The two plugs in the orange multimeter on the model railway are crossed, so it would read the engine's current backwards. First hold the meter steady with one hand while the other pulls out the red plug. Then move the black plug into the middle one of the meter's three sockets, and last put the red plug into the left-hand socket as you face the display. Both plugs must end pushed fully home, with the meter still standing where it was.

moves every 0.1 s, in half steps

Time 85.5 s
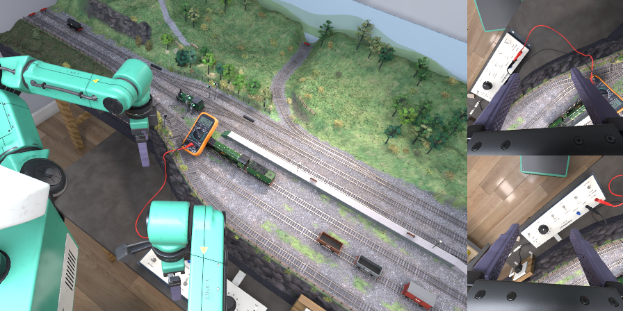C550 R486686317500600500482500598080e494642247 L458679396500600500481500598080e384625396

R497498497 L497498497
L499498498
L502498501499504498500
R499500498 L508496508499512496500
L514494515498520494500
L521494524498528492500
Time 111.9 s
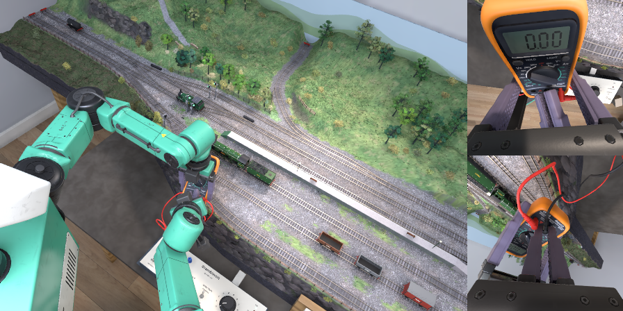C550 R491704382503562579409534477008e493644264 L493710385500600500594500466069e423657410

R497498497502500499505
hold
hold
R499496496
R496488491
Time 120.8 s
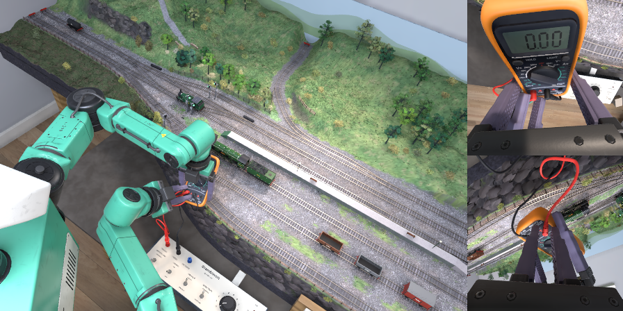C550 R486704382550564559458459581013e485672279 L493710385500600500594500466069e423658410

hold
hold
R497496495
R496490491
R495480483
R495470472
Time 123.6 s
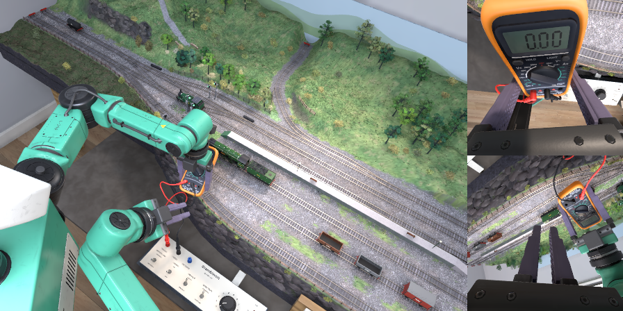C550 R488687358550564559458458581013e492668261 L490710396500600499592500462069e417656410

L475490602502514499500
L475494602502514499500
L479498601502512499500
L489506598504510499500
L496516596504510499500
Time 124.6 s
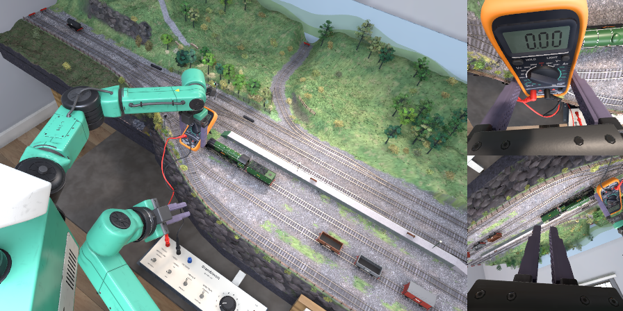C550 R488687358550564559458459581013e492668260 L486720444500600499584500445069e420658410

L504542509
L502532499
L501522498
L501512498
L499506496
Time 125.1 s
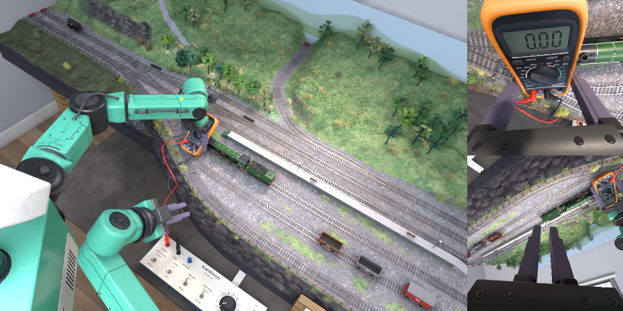C550 R488687358550564559458458581013e492668260 L487728446500600500584500445069e422661410

L499500496
hold
hold
L499502496500500500511
hold
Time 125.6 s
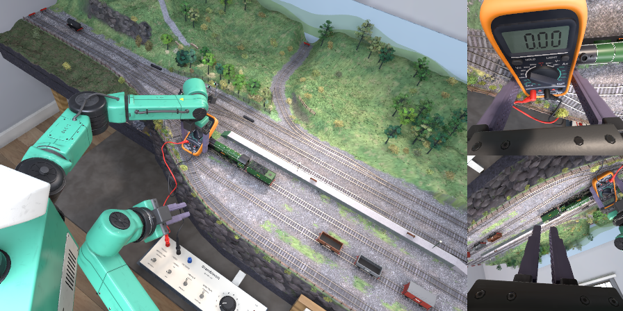C550 R487687358550564559458458581013e492668260 L487729446500600500584500445080e422661410

hold
hold
L497490497
L497476497
L497456495
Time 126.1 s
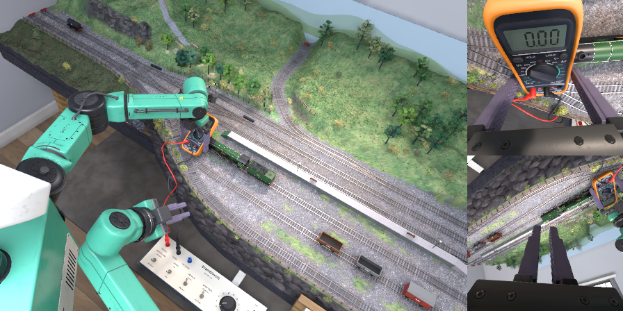C550 R488687358550564559458458581013e492668260 L487726446500600500584500445080e422660410

L494436491
L489424482
L480418470
L470416458
L463416448
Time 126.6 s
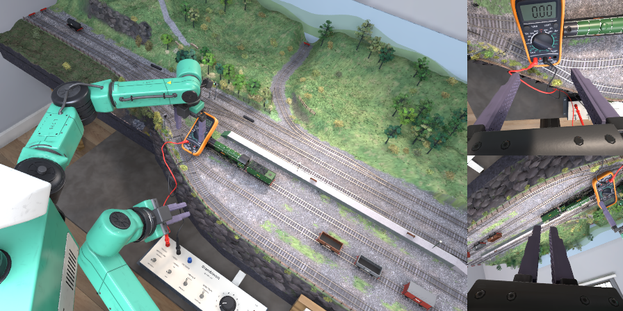C550 R488687358550564559458458581013e492668260 L483706439501600501584500445080e414655411

R497498497 L466428449
L475448461
L485470475
hold
L498496494
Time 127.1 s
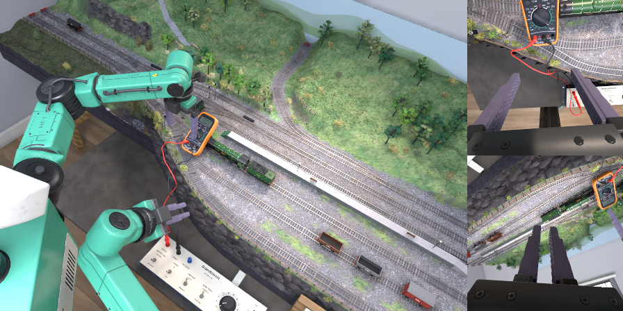C550 R488687358550564559458458581013e492668260 L478697432500600501584500445080e408651410

hold
hold
hold
hold
L498498499
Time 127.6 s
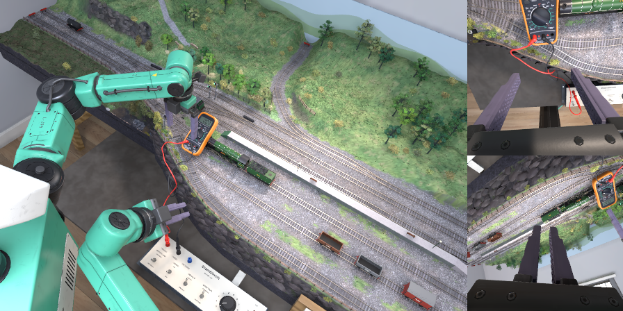C550 R487687358550564559458458581013e492668261 L478696432500600500584500445080e408651410

L498498499
hold
hold
hold
hold
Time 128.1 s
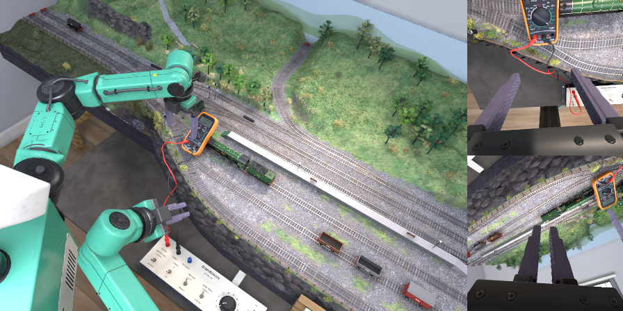C550 R487687358550564559458458581013e492668260 L478696432500600500584500445080e408651410

done
